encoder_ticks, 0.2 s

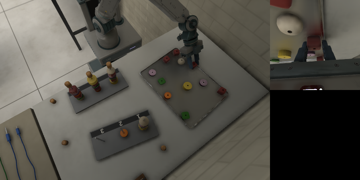R joints -16 25 26 105 -61 36 81, 581 291 26, 60 2 -80, -4 100 0, 34. Torso joints 352. Base. Camera 804 -213 712, -35 20 -92, 51 86 -1
1871,2327,2349,3244,1352,2453,2972,34,352,0,0,2048

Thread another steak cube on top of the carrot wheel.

1871,2327,2349,3243,1354,2454,2970,30,352,0,0,2048
